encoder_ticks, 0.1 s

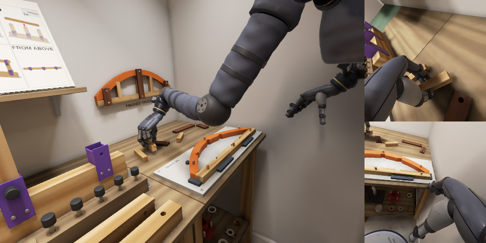R joints -20 7 -35 136 10 -75 11, 268 37 130, -16 34 -93, 86 51 4, 96, tips 15 -12 123, 21 106 124, 4 106 125, -13 107 122, -28 104 102. L joints 4 30 27 79 -13 -99 92, 326 646 36, 0 0 -100, 59 -81 0, 16, tips 14 -30 124, 24 -60 126, 6 -62 125, -10 -41 64, -21 -39 58. Torso joints 758. Camera -375 466 327, 96 4 -28, 2 -100 -7
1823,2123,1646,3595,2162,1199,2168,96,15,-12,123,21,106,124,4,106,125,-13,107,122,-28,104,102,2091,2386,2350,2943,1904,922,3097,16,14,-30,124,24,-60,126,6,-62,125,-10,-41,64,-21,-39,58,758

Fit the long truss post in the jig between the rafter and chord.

1822,2124,1645,3597,2162,1200,2168,96,15,-12,123,21,106,124,4,106,125,-13,107,122,-28,104,102,2035,2396,2350,3071,1931,884,3027,1,16,-43,121,23,-54,124,6,-57,124,-10,-41,61,-21,-39,56,758
